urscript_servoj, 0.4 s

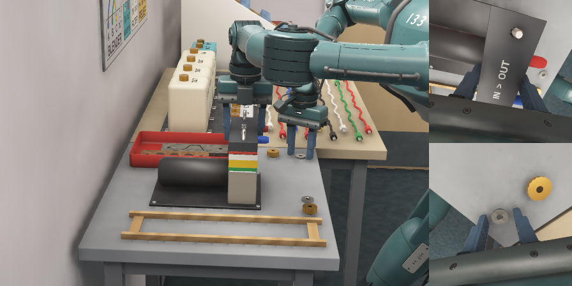R joints 81 70 -111 135 -114 72 10, 288 -256 14, 0 0 -100, 86 -51 0, 40. L joints 93 7 -96 88 -87 85 -9, 428 -42 131, 0 0 -100, -100 0 0, 57. Torso joints 394. Base. Camera 432 1359 626, 4 -94 -35, -100 -5 1
servoj([1.4130, 1.2239, -1.9360, 2.3535, -1.9872, 1.2542, 0.1725]) # right
rq_move(162) # right
servoj([1.6308, 0.1308, -1.6736, 1.5441, -1.5106, 1.4765, -0.1656]) # left
rq_move(122) # left
set_torso([0.394])
set_base([0.000, 0.000, 0.0000])

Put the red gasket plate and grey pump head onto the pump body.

servoj([1.4082, 1.2232, -1.9379, 2.3523, -1.9920, 1.2509, 0.1736]) # right
rq_move(254) # right
servoj([1.6293, 0.1306, -1.6746, 1.5450, -1.5120, 1.4759, -0.1632]) # left
rq_move(145) # left
set_base([0.000, 0.000, 0.0003])
